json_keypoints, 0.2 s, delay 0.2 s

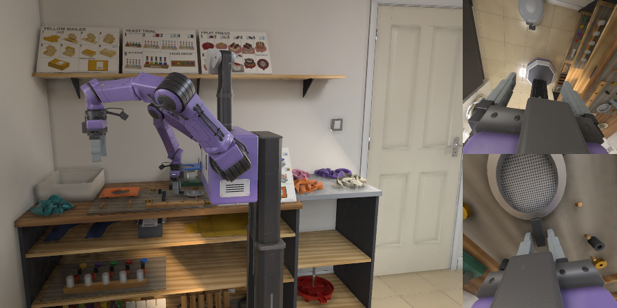R 228 -553 882, 0 1 -100, 30 95 0, 31. L 499 97 1208, 0 0 -100, 0 -100 0, 94. Base. Camera 273 1319 1417, -18 -97 -17, -98 18 0
{"right": {"points": [228.0, -553.3, 1001.6, 219.8, -577.2, 881.5, 235.4, -528.2, 881.7]}, "left": {"points": [498.6, 97.5, 1327.7, 498.7, 40.5, 1207.7, 498.6, 154.5, 1207.7]}, "base": [0.0, 0.0, 0.000]}

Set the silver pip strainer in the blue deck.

{"right": {"points": [227.8, -552.7, 999.6, 224.4, -562.1, 879.6, 230.6, -542.6, 879.6]}, "left": {"points": [498.6, 97.5, 1327.5, 498.7, 40.5, 1207.5, 498.7, 154.5, 1207.5]}, "base": [0.3, 0.0, -0.001]}
